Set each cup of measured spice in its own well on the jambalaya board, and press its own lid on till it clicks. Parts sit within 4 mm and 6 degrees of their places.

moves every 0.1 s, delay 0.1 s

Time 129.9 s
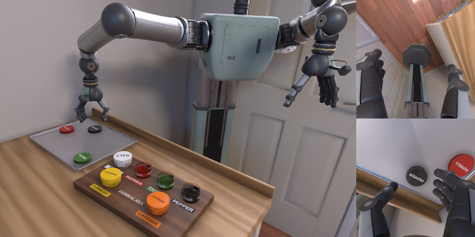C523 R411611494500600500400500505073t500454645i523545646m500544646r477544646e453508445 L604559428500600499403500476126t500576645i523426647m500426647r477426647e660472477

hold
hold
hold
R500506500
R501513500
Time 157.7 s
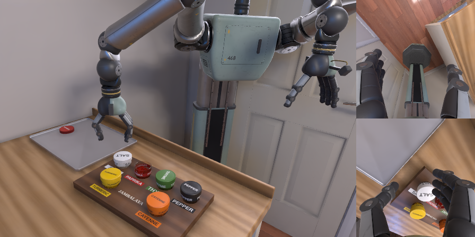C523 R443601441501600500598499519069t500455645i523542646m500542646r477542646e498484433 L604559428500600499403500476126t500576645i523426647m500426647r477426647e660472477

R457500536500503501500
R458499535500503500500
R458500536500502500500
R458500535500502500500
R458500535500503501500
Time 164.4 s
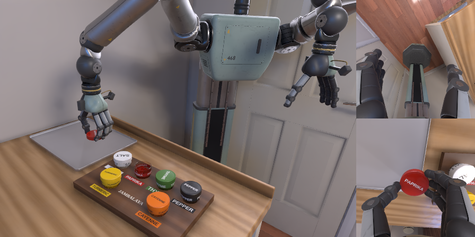C523 R435600436501600500588499452055t500461645i523526646m500534646r477525646e494478436 L604559428500600499403500476126t500576645i523426647m500426647r477426647e660472477

R538497464499508500500e528491501
R537497464499509500500
R537496465500509500500
R537496465500508500500
R534497468499508499500
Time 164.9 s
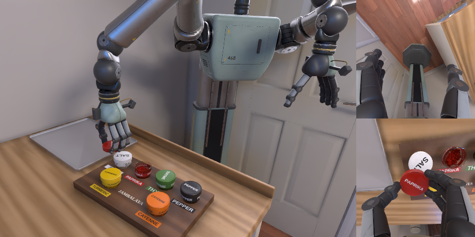C523 R457599414500600500578500437055t500461645i523526646m500534646r477525646e509475437 L604559428500600499403500476126t500576645i523426647m500426647r477426647e660472477

R529497473499508499500
R522497479499508500500
R515498487500508500500
R510499493500506500500
R504499498
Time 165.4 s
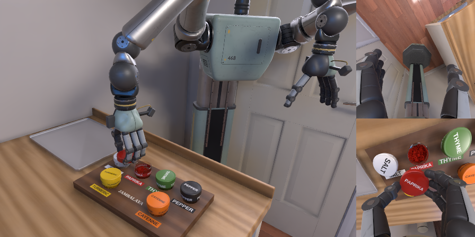C523 R468598403500600500568500427055t500461645i523526646m500534646r477525646e514474438 L604559428500600499403500476126t500576645i523426647m500426647r477426647e660472477

hold
hold
R507500507
R515502513
R521506517e523505500
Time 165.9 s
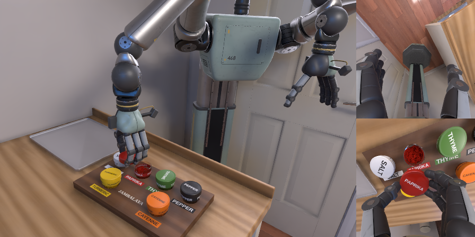C523 R471599405500600499568499427055t500461645i523526646m500534646r477525646e516473438 L604559428500600499403500476126t500576645i523426647m500426647r477426647e660472477

R523510519e526510498
R517515514e517514495
R508518506e509518491
R501515503500501499500e506518491
R499510501e505516493
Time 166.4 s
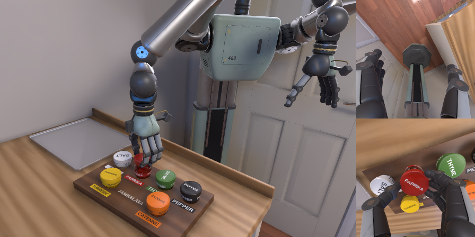C523 R478606411500600500568500427055t500461645i523526646m500534646r477525646e525481435 L604559428500600499403500476126t500576645i523426647m500426647r477426647e660472477

R500508501500500500500e503511495
R501506501
R501505502
R501505501
hold
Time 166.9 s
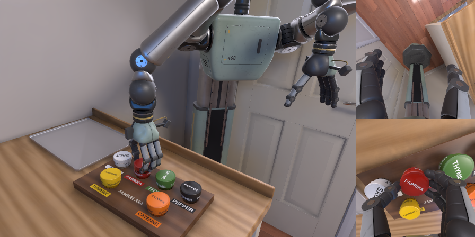C523 R478610411500600500567500426054t500461644i523526646m500534646r477525646e525484434 L604559428500600499403500476126t500576645i523426647m500426647r477426647e660472477

hold
hold
R500499502
R500495502
R500495502
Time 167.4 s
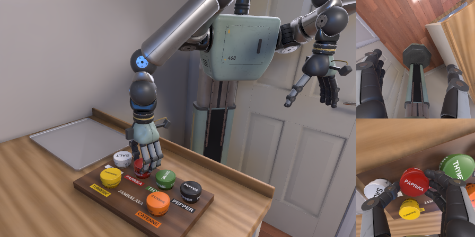C523 R478610411500600500568500426055t500461644i523526646m500534646r477525646e526484434 L604559428500600499403500476126t500576645i523426647m500426647r477426647e660472477

R499497502
R500500502
R500502502
R500503501
R500504501
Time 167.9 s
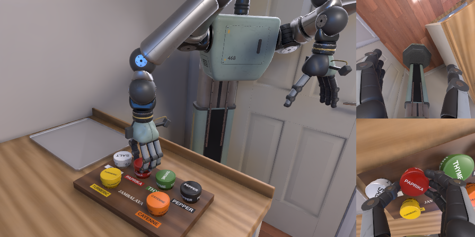C523 R477610411501600500568499426055t500461644i523526646m500534646r477525646e525484434 L604559428500600499403500476126t500576645i523426647m500426647r477426647e660472477

hold
R501500501
hold
hold
R501503501t500516498i500492498m500491499r500491498
R501508501t500523496i500489497m500488498r500488497
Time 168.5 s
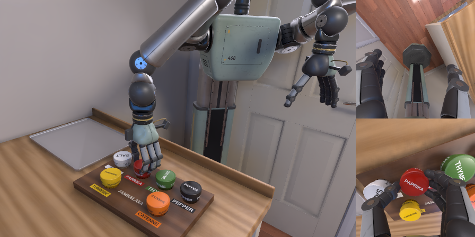C523 R477611411501600500568499426055t500461644i523526646m500534646r477525646e525485433 L604559428500600499403500476126t500576645i523426647m500426647r477426647e660472477

R500509502t500524495i500488497
R500510502m500488498
R500510502
R500509502
R501504502
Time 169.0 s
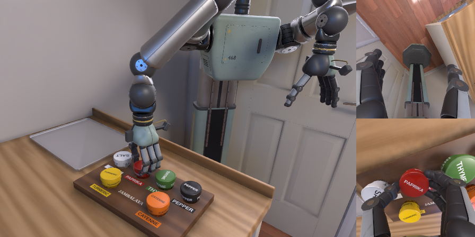C523 R477612411500600499568499426054t500461644i523525645m500533646r477524646e524486433 L605559429500600499403500476126t500576645i523426647m500426647r477426647e660472477

R501500502
R500500502
hold
hold
R501500502t500518496i500492498m500491498r500492498
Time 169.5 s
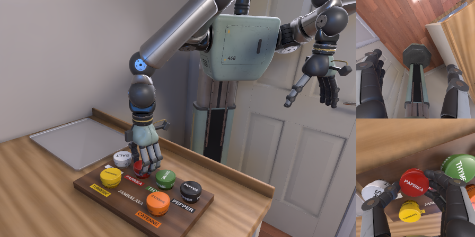C523 R477612411501600499568499426054t500461645i523525646m500533646r477524646e525485433 L604559428500600499403500476126t500576645i523426647m500426647r477426647e660472477

R501499502t500506499i500497499m500497499r500497499
Rt500499500i500501500m500501500r500501500
hold
R500499502t500499500i500501500m500501500
Ri500501500m500501500r500501500
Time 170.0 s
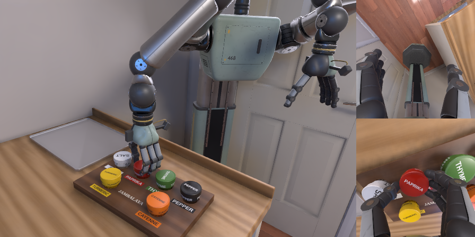C523 R477612411501600499568499426058t500459645i523526646m500535646r477525646e525485433 L604559428500600499403500476126t500576645i523426647m500426647r477426647e660472477

Rt500497500i500503500m500503500r500503500
Rt500493500i500510500m500507500r500510500
R501498501t500490500i500519500m500509500r500518500
R501496501t500492500r500520500
R500493501t500496500i500510500m500505500r500512500
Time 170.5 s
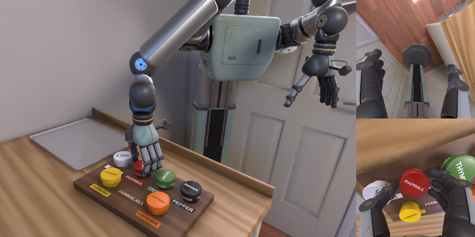C523 R477611411501600500568499426073t500451645i523542646m500543646r477541646e525485433 L604559428500600499403500476126t500576645i523426647m500426647r477426647e660472477

R500490501t500500501
R500485501t500502500
R500480502t500503500
R498476504
R493474507
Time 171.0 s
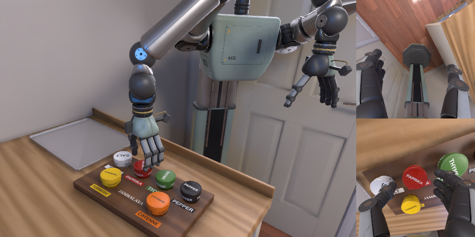C523 R477603411500600499568499426075t500452645i523545646m500545646r477545646e526479437 L604559428500600499403500476126t500576645i523426647m500426647r477426647e660472477

R482476516
R471481526
R463489532
R460495534
R460498535
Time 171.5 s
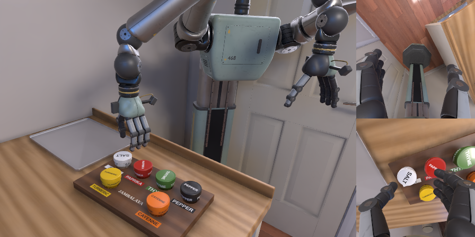C523 R461594424501600499568499426074t500453645i523545646m500545646r477545646e517474438 L604559428500600499403500476126t500576645i523426647m500426647r477426647e660472477

R461498534501500501500
R465497531e471500499
R470497527
R477498522
R483498516
